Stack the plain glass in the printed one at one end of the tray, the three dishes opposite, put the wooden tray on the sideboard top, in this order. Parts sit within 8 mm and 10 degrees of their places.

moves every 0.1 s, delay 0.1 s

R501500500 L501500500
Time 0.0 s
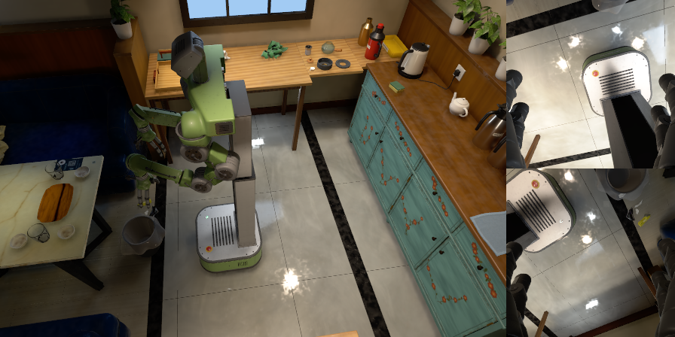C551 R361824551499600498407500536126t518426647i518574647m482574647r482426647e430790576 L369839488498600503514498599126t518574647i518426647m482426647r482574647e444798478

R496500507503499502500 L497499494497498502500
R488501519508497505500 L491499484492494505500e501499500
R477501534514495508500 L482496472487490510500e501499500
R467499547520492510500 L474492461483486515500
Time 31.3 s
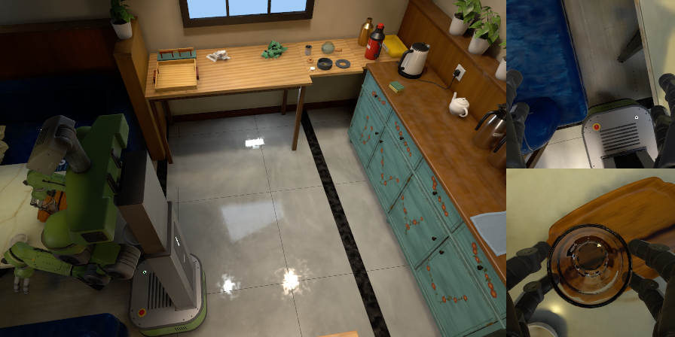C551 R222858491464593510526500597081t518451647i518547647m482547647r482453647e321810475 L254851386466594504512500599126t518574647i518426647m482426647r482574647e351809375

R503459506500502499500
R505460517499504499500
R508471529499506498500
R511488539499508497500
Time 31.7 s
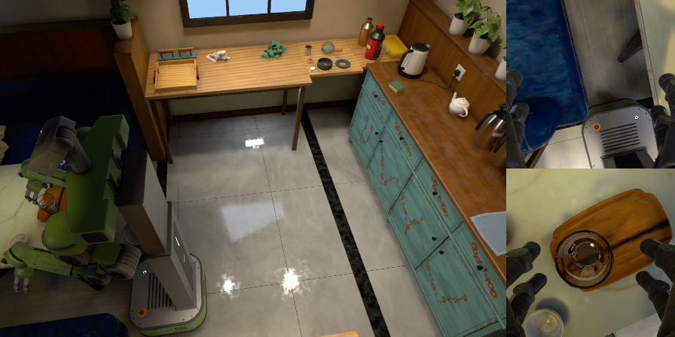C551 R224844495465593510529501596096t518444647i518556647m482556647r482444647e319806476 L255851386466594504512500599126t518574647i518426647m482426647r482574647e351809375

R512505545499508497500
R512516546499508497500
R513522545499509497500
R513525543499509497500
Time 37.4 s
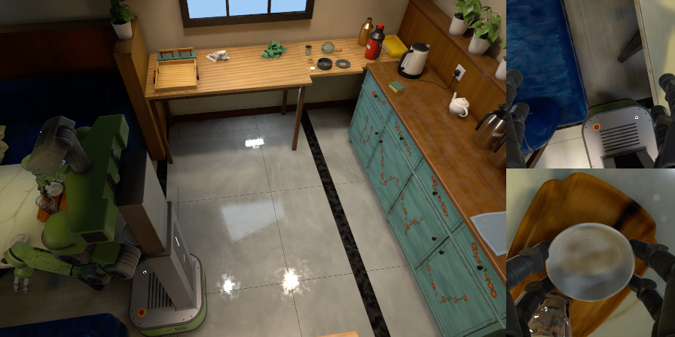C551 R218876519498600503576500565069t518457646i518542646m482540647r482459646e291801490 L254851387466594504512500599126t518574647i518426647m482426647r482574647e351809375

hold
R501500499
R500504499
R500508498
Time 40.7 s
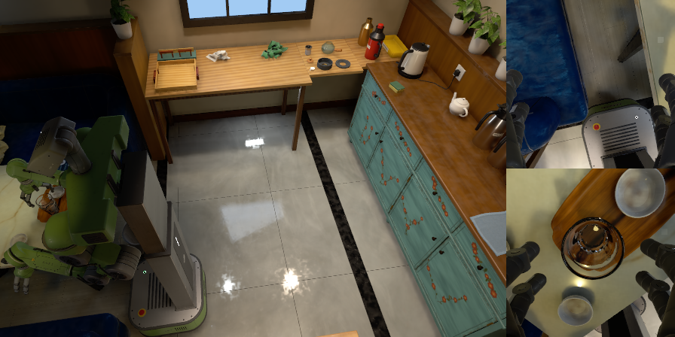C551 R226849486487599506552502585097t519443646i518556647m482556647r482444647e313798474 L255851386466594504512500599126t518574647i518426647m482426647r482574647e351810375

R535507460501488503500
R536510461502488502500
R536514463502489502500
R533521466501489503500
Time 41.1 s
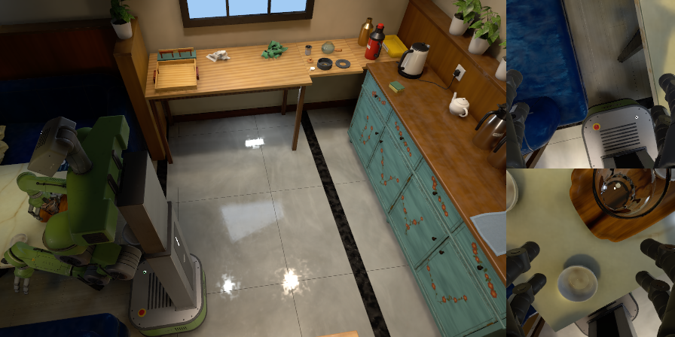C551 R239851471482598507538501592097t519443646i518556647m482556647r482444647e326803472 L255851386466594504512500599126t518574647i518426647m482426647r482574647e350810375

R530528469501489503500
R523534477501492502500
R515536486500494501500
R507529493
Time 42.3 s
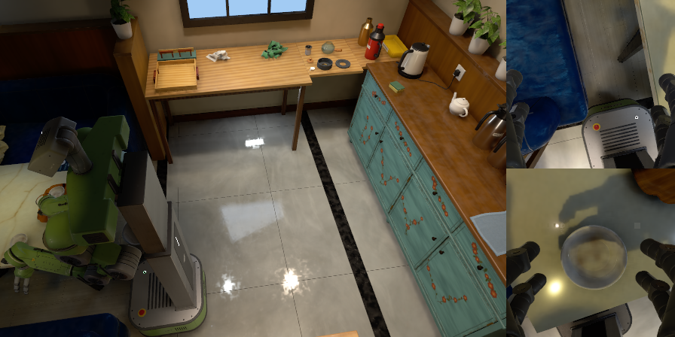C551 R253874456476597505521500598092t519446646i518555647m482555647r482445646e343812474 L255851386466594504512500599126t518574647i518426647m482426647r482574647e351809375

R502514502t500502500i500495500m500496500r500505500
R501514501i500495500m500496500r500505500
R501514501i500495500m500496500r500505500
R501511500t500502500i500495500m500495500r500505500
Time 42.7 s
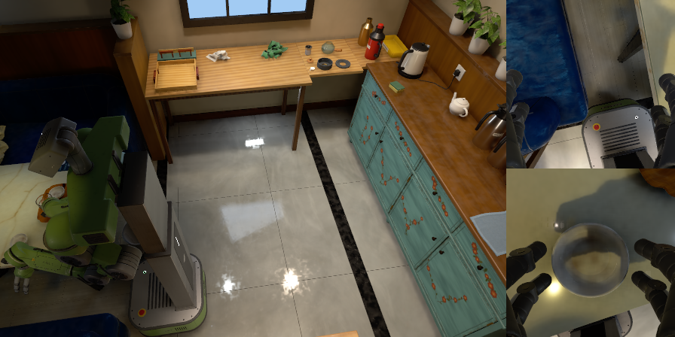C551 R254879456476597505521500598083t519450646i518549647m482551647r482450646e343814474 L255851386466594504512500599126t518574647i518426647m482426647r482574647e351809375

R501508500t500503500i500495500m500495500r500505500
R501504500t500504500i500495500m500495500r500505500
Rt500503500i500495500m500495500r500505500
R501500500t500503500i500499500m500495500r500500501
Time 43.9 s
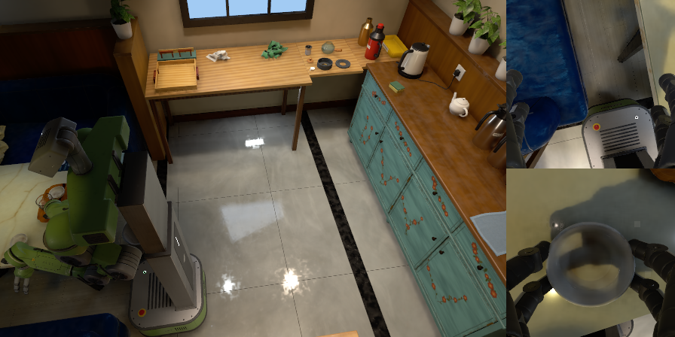C551 R254883457476597505521500598069t519457646i518542646m482542646r482457646e343815474 L255851386466594504512500599126t518574647i518426647m482426647r482574647e351809375

R500467501500502501500e501494500
R498455503500503500500e497492499
R493448505500505500500e490493497
R488448509500506500500e483495495
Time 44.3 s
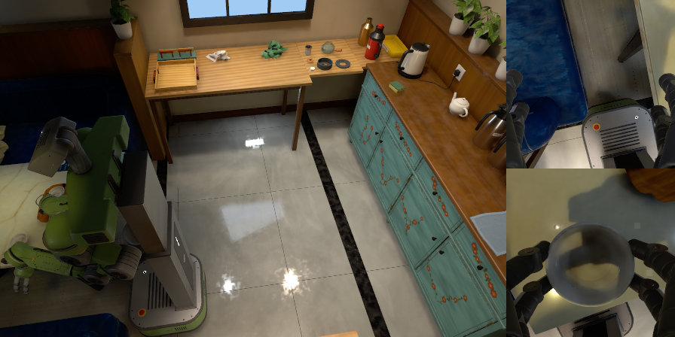C551 R253870457475597506523500597069t519457646i518542646m482542646r482457646e343813474 L255851386466594504512500599126t518574647i518426647m482426647r482574647e351809375

R481452516500508499500e474497493
R474460522500509499500e467496493
R466471528500510500500e462493495
R462483533500511500500e461492498
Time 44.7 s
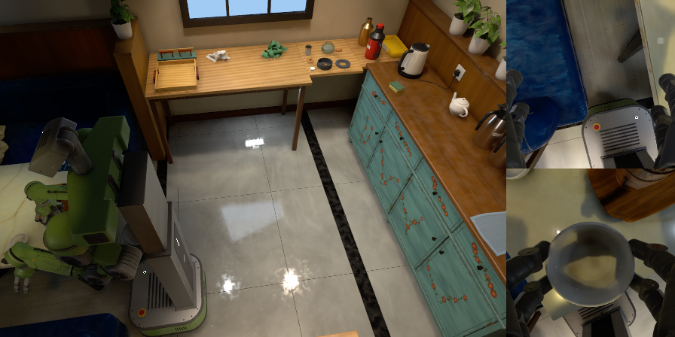C551 R243848465477597508536501593069t519457646i518542646m482542646r482457646e329810471 L255851386466594504512500599126t518574647i518426647m482426647r482574647e351809375

R463490537501512500500e462493502
R466493541501512500500
R472494545501512501500
R477494549501512501500
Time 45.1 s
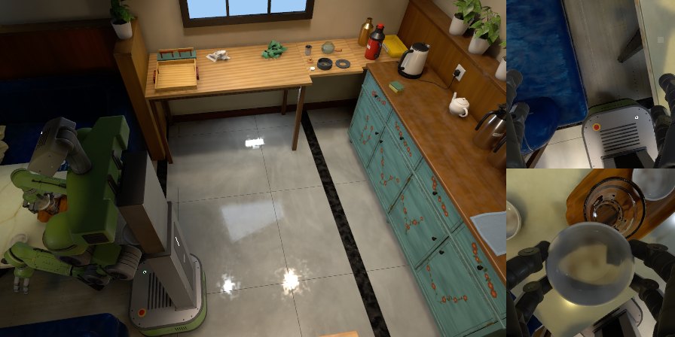C551 R228845482480597512552500586069t519457646i518542646m482542646r482457646e313806473 L254851386466594504512500599126t518574647i518426647m482426647r482574647e351809375

R483495551500512501500
R488497552500511501500
R492508550501511501500
R493520546501511501500
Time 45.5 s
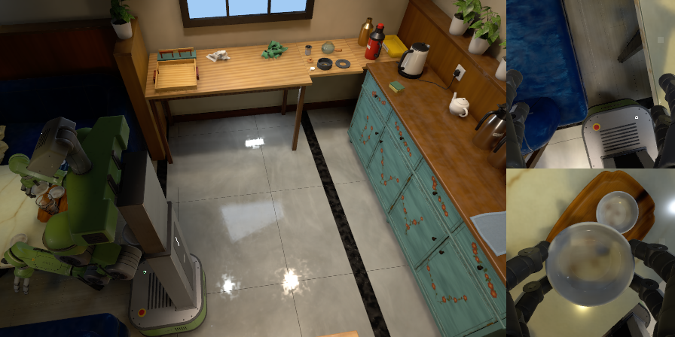C551 R221843504482597516565500576069t519457646i518542646m482542646r482457646e304804480 L255851386466594504512500599126t518574647i518426647m482426647r482574647e351809375

R495534535501509501500
R497544523501507501500
R500545513501505501500
R501539506501504501500
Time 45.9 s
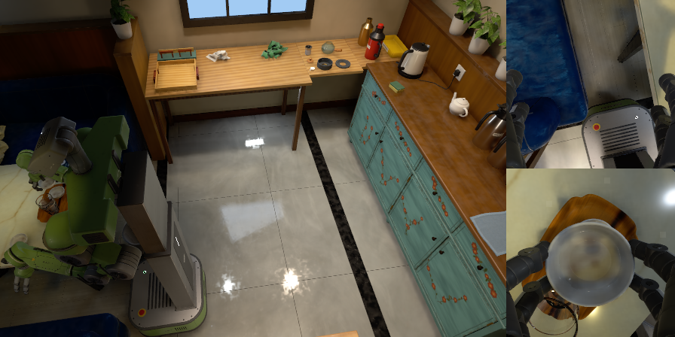C551 R218856517484597518574500567069t519457646i518542646m482542646r482457646e302807484 L254851386466594504512500599126t518574647i518426647m482426647r482574647e351809375

R501530501
R501521499
R501510499
R502503499
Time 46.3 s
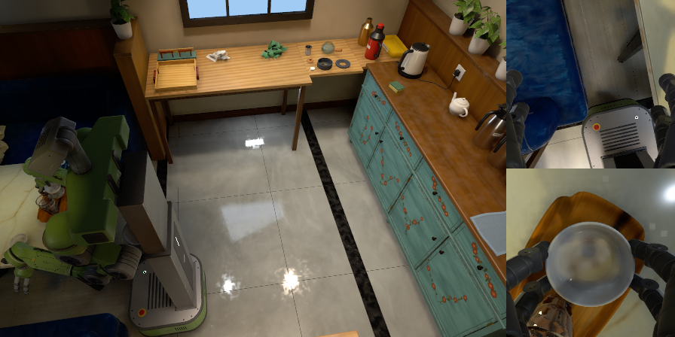C551 R218870519484597519576500564069t519457646i518542646m482542646r482457646e302811484 L254851386466594504512500599126t518574647i518426647m482426647r482574647e351809375

hold
hold
R500504499
R500510499
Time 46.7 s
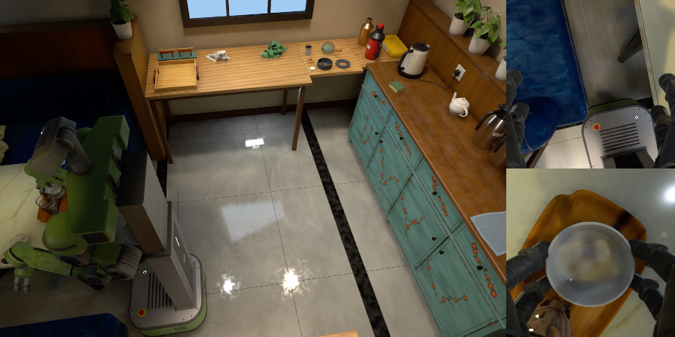C551 R218871519484597519576500565069t519457646i518542646m482542646r482457646e302812484 L255851386466594504512500599126t518574647i518426647m482426647r482574647e351809375

R500512499
R501511499
R501507499
R501504499
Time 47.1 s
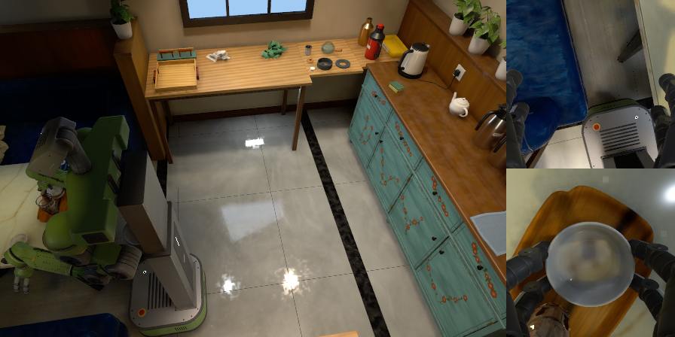C551 R218876519484597519576500565069t519457646i518542646m482542646r482457646e302814484 L254851386466594504512500599126t518574647i518426647m482426647r482574647e351809375

hold
hold
R501500500500501500500
hold
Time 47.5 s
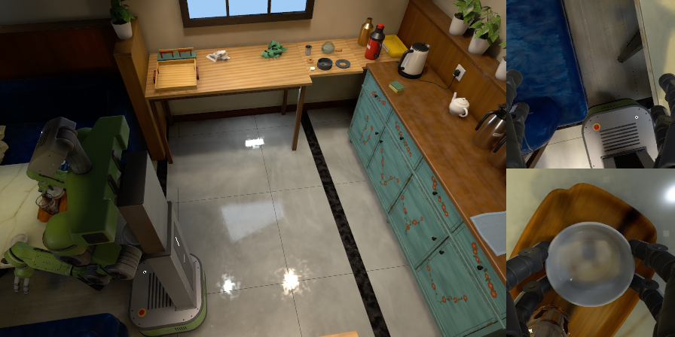C551 R218877519484597519576500565069t519457646i518542646m482542646r482457646e302814484 L255851386466594504512500599126t518574647i518426647m482426647r482574647e351809375

hold
R501500500t500507499i500488499m500488499r500512499
R501501500t500502500i500496500m500496500r500504500
Rt500499500i500501500m500501500r500499500
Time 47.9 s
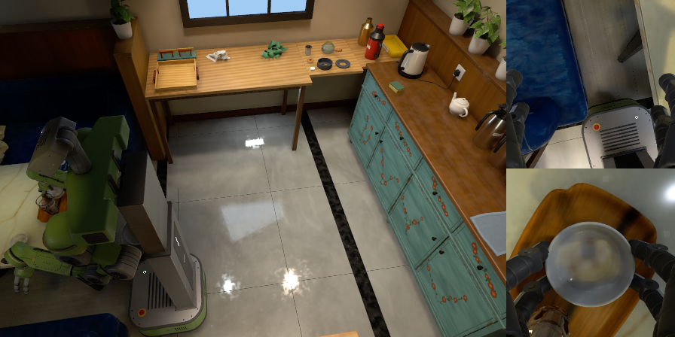C551 R218877519484597519577500564070t519456646i518542646m482542646r482457646e302814484 L255851386466594504512500599126t518574647i518426647m482426647r482574647e351809375

Rt500499500i500501500m500501500r500499500
Rt500499500i500502500m500502500r500499500
R501497500t500498500i500502500m500502500r500498500
R501489500t500495500i500507500m500506500r500495500
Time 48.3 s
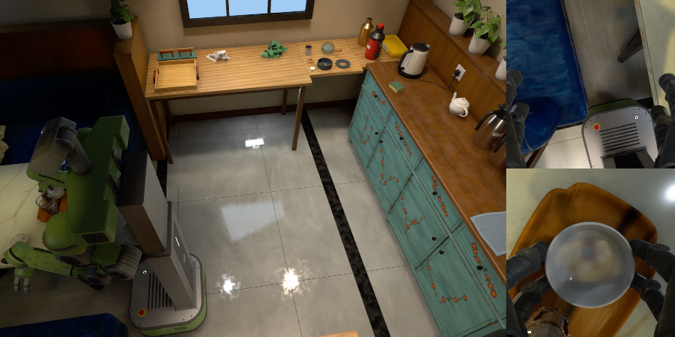C551 R218878519484597519577500564074t519454646i518544646m482545646r482454646e302814484 L254851386466594504512500599126t518574647i518426647m482426647r482574647e351809375

R500480499t500489500i500511500m500511500r500488500
R495469494500497500500t500491500i500511500m500510500r500490500
R488461488500494500500r500494500
R475468479500492500500e480488497 Le499499500
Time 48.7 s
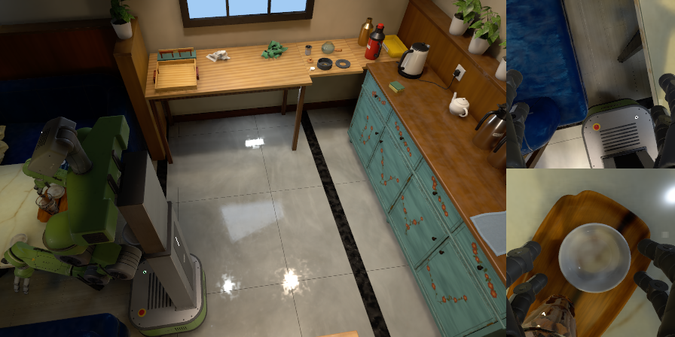C551 R215865517483597518574500567096t519444647i518556647m482555647r482444646e300809483 L255851386466594504512500599126t518574647i518426647m482426647r482574647e351809375

R465481470500490500500
R460494465500489500500
R460502463500488500500
R465507459500488501500
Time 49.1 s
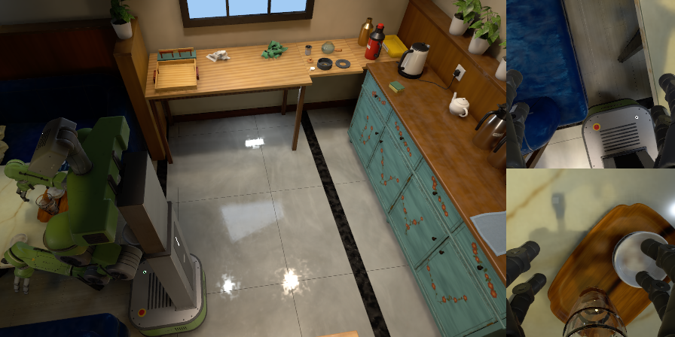C551 R201861505481597516564500577097t519443646i518556647m482556646r482444647e291806481 L254851386466594504512500599126t518574647i518426647m482426647r482574647e351809375

R471508456500488501500
R480509451500488501500
R488509448500488501500
R497510447500488501500
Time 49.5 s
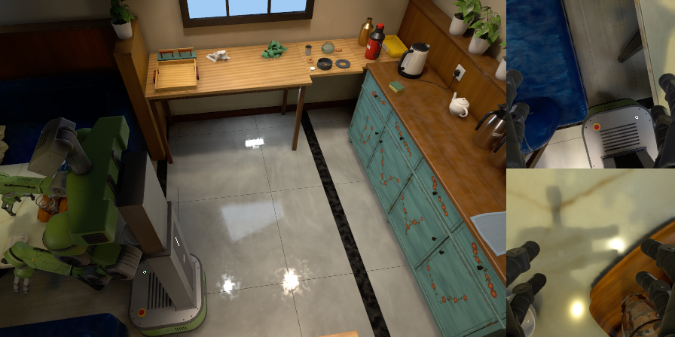C551 R189865485479597513549499587097t519443646i518556647m482556646r482444647e280802475 L254851386466594504512500599126t518574647i518426647m482426647r482574647e351809375

R504509446499488501500
R512510447499489501500
R515508448500489501500
R517507452500489500500
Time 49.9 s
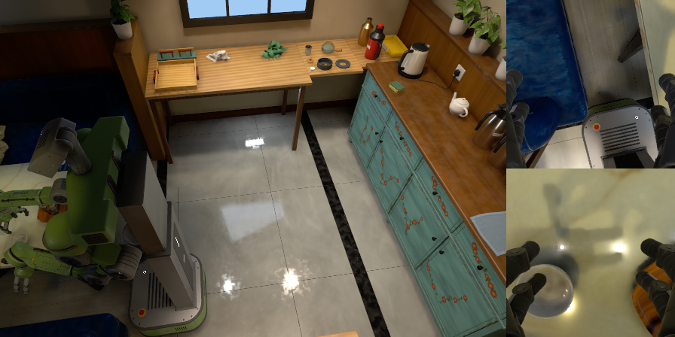C551 R192870458475597508531500595097t519443646i518556647m482556646r482444647e284805464 L255851386466594504512500599126t518574647i518426647m482426647r482574647e351809375

R516506457500490500500
R512505468499493500500
R509503479499495500500
R505502490
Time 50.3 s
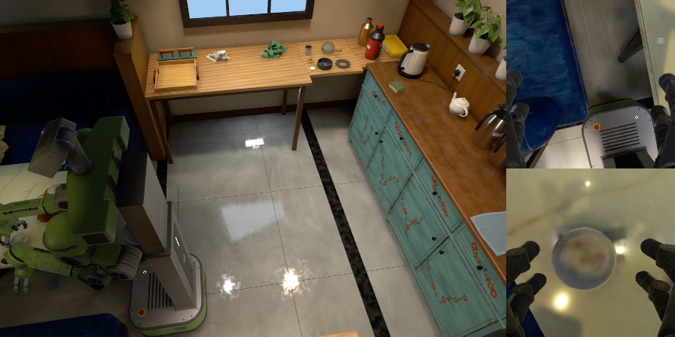C551 R197872444475597505520500598097t519443646i518556647m482556646r482444647e288807459 L255851386466594504512500599126t518574647i518426647m482426647r482574647e351809375

R502500497
hold
hold
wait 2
R500506502t499507500i500495500m500495500r500505500
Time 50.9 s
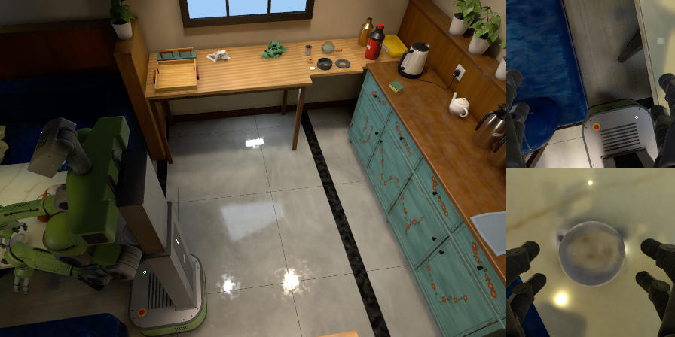C551 R197872443475597505520500598097t519443646i518556647m482556646r482444647e288807459 L254851386466594504512500599126t518574647i518426647m482426647r482574647e351809375

R499513502
R499518502t500505500i500495500m500495500r500505500
R499518501i500495500m500494500r500505500
R501516501i500495500m500495500r500505500
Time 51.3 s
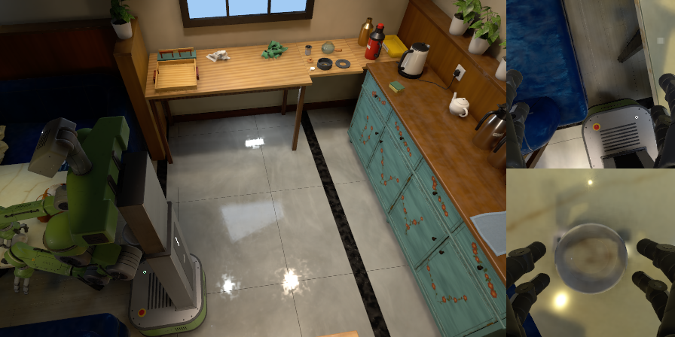C551 R197878443475597505520500598086t518450646i518552647m482551646r482448646e287808459 L255851386466594504512500599126t518574647i518426647m482426647r482574647e351809375

R501512500t500501500i500495500m500495500r500505500
R502507500t500503500i500495500m500495500r500505500
R501501500t500504500i500495500m500495500r500505500
Rt500504500i500495500m500495500r500505500
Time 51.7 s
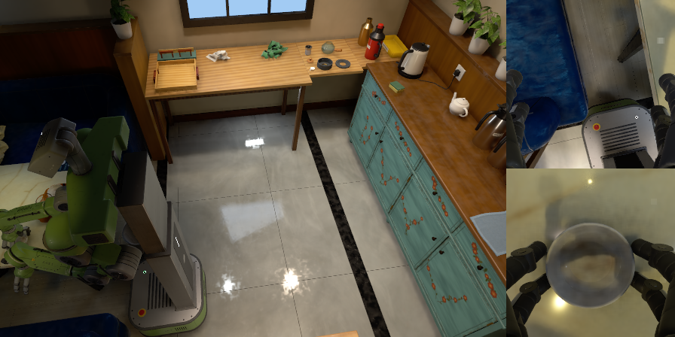C551 R197883443475597505520500598080t519451646i518546646m482546646r482454646e286810459 L254851386466594504512500599126t518574647i518426647m482426647r482574647e351809375

Rt500503500i500495500m500500501r500501500
Rt500503500i500499500m500500501
Rt500501500i500497500m500496500r500504500
Rt500505500i500491500m500488499r500510500
Rt500509500i500484499m500483498r500516499
Rt500511499i500483498m500483498r500518498
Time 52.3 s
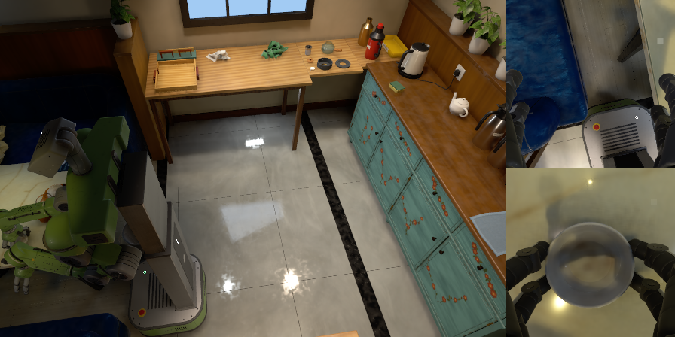C551 R197883443475597505520500598071t519455647i518542647m482543647r482455647e287810459 L254851386466594504512500599126t518574647i518426647m482426647r482574647e351809375

hold
R501498501i500485498
R500492504500501500500
R499485510500502500500
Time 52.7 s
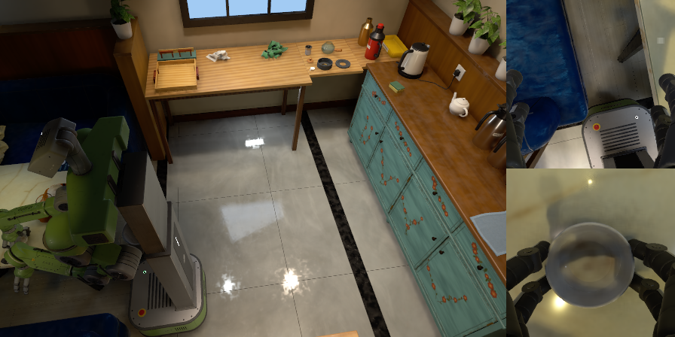C551 R197883444475597505520500598070t519456646i518541647m482543647r482456646e287810459 L254851386466594504512500599126t518574647i518426647m482426647r482574647e351809375

R498480524500506500500
R496480538500509500500
R494482548500510500500
R494485552500511500500
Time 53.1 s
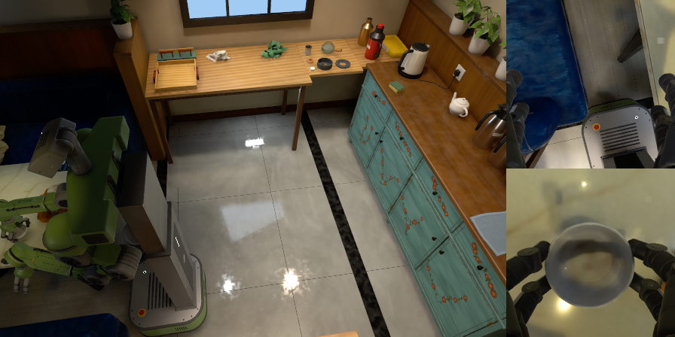C551 R195875456475597507529500596070t519456646i518541647m482543647r482456646e287808463 L255851386466594504512500599126t518574647i518426647m482426647r482574647e351809375

R494487553500511500500
R494490553501511500500
R494491553501511500500
R496490553501511500500
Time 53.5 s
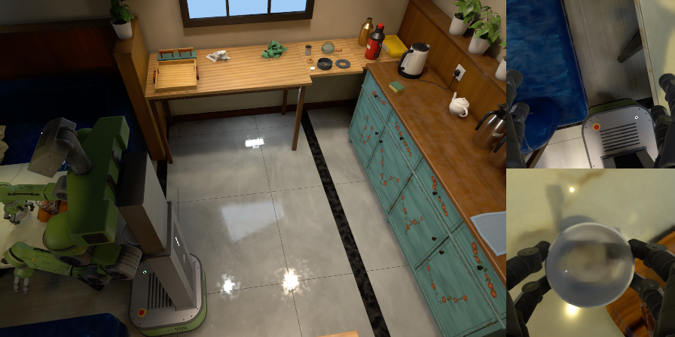C551 R192870482477597512547500589070t519456646i518541647m482543647r482456646e283804473 L254851386466594504512500599126t518574647i518426647m482426647r482574647e351809375

R500490553500511500500
R504490553500512501500
R513490551501512501500
R523490546501511500500
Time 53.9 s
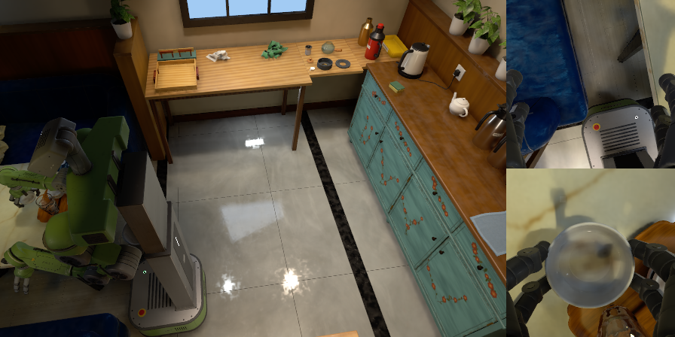C551 R193866505479597515561501579070t519456646i518541647m482543647r482456646e283802482 L254851386466594504512500599126t518574647i518426647m482426647r482574647e351809375

R536492535501511500500
R544494523500510500500
R545497514500509499500
R539499509501508499500
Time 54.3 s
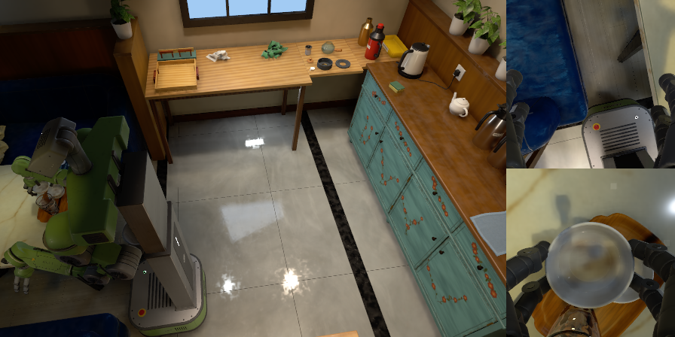C551 R210864518482597518572501569070t519456646i518541647m482543647r482456646e296806484 L255851387466594504512500599126t518574647i518426647m482426647r482574647e351809375

R527505505501506499500
R516508503500504500500
R507506501500502500500
hold
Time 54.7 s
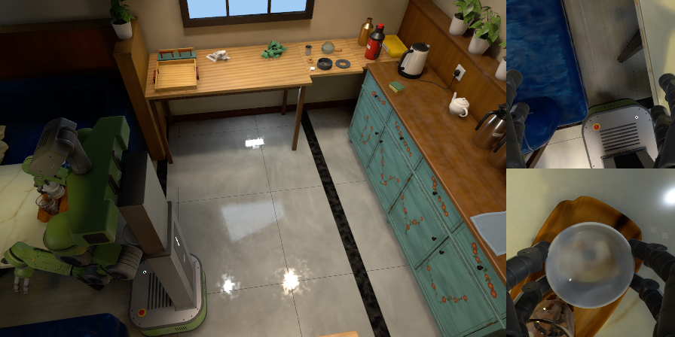C551 R218866520483597520577501564070t519456646i518541647m482543647r482456646e302808484 L255851386466594504512500599126t518574647i518426647m482426647r482574647e351809375

hold
R502498499
hold
R501500499
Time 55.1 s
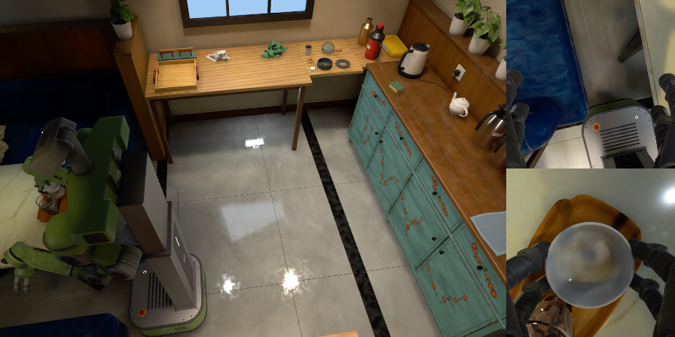C551 R219867519483597520577500564070t519456646i518541647m482543647r482456646e303809483 L254851386466594504512500599126t518574647i518426647m482426647r482574647e351809375

R500505499
R500510498
R500511499
R501510499
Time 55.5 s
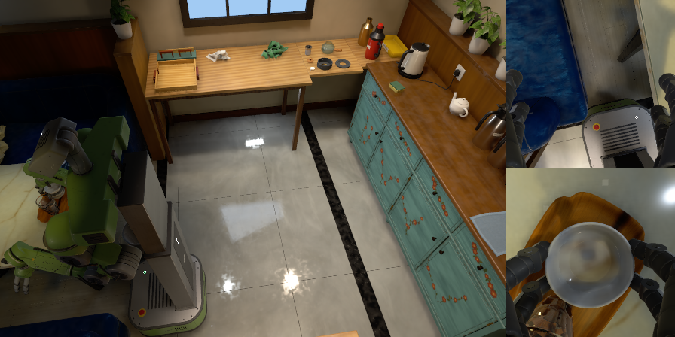C551 R218870519483597520577500564070t519456646i518541647m482543647r482456646e303809483 L254851386466594504512500599126t518574647i518426647m482426647r482574647e351809375

R501508499
R501504499
R501501500
hold
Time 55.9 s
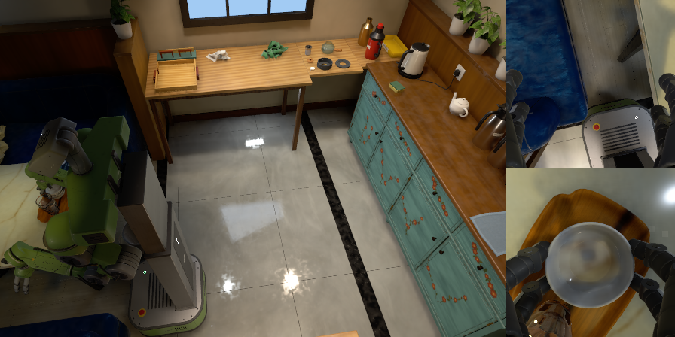C551 R218873519483597520577500564070t519456646i518541647m482543647r482456646e302811483 L255851386466594504512500599126t518574647i518426647m482426647r482574647e351809375

hold
R501500500t500507500i500488499m500487499r500513500 L497496510502500499500t500497500i500503500m500503500r500497500e491500501
R501501500t500502500i500496500m500496500r500504500e500500500 L492491522505499497500t500492500i500509500m500508500r500491500e481502503
Rt500499500i500501500m500501500r500499500e499500500 L487487533508499496500t500488500i500512500m500512500r500488500
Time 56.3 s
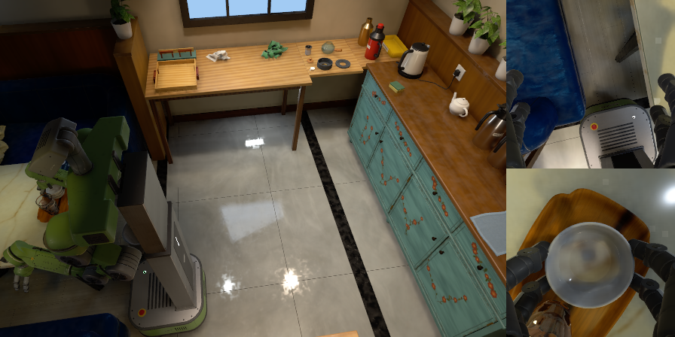C551 R218873519483597520577500564071t519455647i518542647m482543647r482455646e302811483 L253849391468594507511496599124t518570647i518430647m482430647r482570647e347809375

Rt500499500i500501500r500499500 L483485541509499495500t500490500i500511500m500511500r500489500
R501499500t500499500i500502500m500502500r500499500 L482483545510498494500t500492500i500511500m500511500r500489500
R501497500t500498500i500502500m500502500r500498500 L482482545511498494500t500494500i500511500m500511500r500489500
R501491499t500495500i500507500m500506500r500495500 L483482545511499495500t500495500i500511500m500511500r500489500
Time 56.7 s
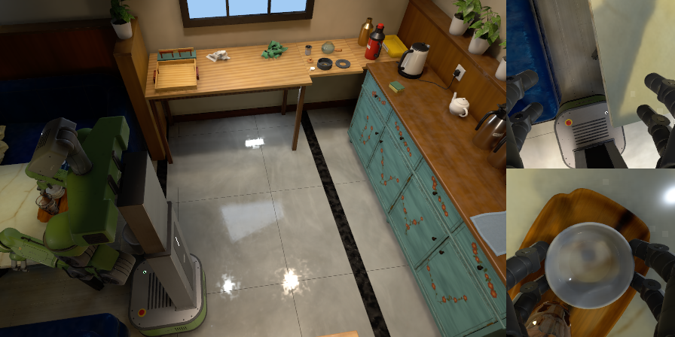C551 R218873519483597520577500564074t519453646i518544647m482545647r482453646e303811483 L246844408475595518508484598100t518559647i518443647m482443647r482557647e336805378

R501483500499499500500t500493500i500509500m500508500r500492500 L483482545511499495500t500494500i500511500m500511500r500489500
R501475504496495501500t500495500m500506500r500495500 L483482545511498495500t500493500i500511500m500511500r500489500
R501470509493490501500 L482483545511498495500t500492500i500511500m500511500r500489500
R501470512491487501500 L482483545511498495500t500492500i500512500m500512500r500488500
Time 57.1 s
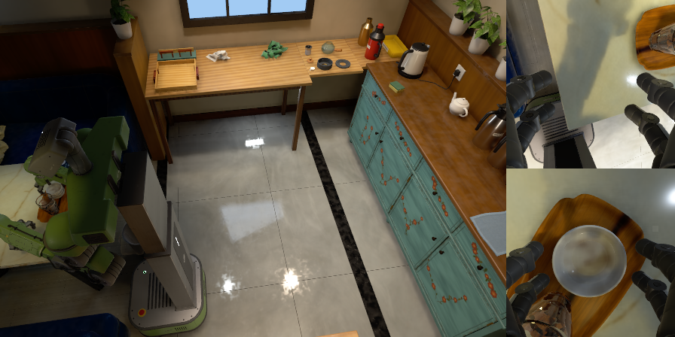C551 R218864521481597513571504570090t519447647i518552647m482552647r482447646e303807485 L237835430483593534503466594076t518549647i518458647m482458647r482542647e319796386

R501473514490486501500 L482483545511498495500t500491500i500512500m500512500r500488500
R501474515490485501500 L482483545511498495500t500491500i500512500m500512500r500488500
R501475514490485501500 L482483544511499495500t500491500i500512500m500512500r500488500
R501475513490485502500 L482484543511498495500t500488500i500513500m500513500r500487500
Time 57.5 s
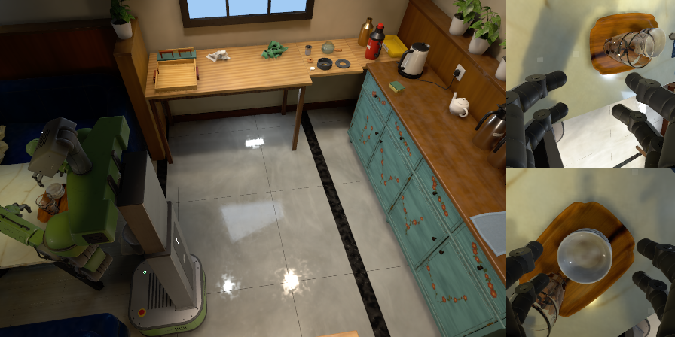C551 R218853527478597494554517582090t519447646i518553647m482552647r482447646e299800493 L229828451490588547497453588050t518538647i518472647m482472647r482528647e306789393

R501475514490485502500 L484485540510498496500t500488500i500512500m500512500r500488500
R501476514490485501500 L487487532508498497500t500487500i500506500m500506500r500494500
R501476514490485501500 L491490524507499498500t500487500i500505500m500505500r500495500
R500476514490486502500 L496495512t500496499i500506498m500506498r500494498
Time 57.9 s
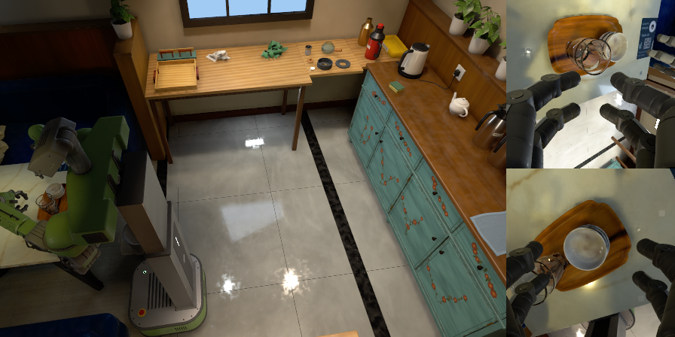C551 R218843533480595475534531589090t519447646i518553647m482552647r482447646e294791503 L223823466494582557492443582024t518522647i518483647m482482647r482517647e297783399

R501476514490486502500e483478528 L499498503t500488495i500520492m500520492r500480492
R501475513490485501500 Lt500496500i500500499m500501500r500500499
R501476514490485501500 Lt500491497i500509496m500509496r500491496
R500476514491485502500 Lt500503502i500490504m500492503r500508503
